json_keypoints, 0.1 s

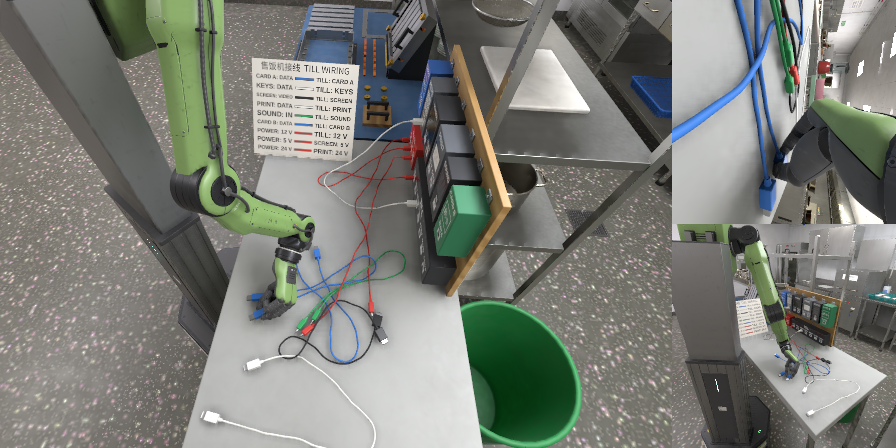R -97 -381 832, -75 29 -60, -37 -93 1, 2, tips 14 34 124, 16 60 126, 6 44 72, -10 40 63. Base. Camera -250 -721 1628, 47 38 -79, 65 -76 2
{"arm": {"points": [-7.9, -415.1, 904.0, -93.2, -370.3, 831.6, -101.5, -391.2, 831.9], "thumb": [14.5, 34.4, 124.2], "index": [15.6, 60.2, 125.9], "middle": [6.1, 43.6, 71.8], "ring": [-9.8, 40.0, 63.4]}, "base": [0.0, 0.0, 0.000]}

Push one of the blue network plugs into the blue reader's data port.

{"arm": {"points": [-8.5, -414.4, 905.0, -94.0, -370.7, 832.4, -101.4, -389.3, 832.6], "thumb": [17.5, 59.4, 114.2], "index": [20.6, 34.2, 114.9], "middle": [6.1, 43.6, 68.8], "ring": [-9.8, 40.0, 60.4]}}
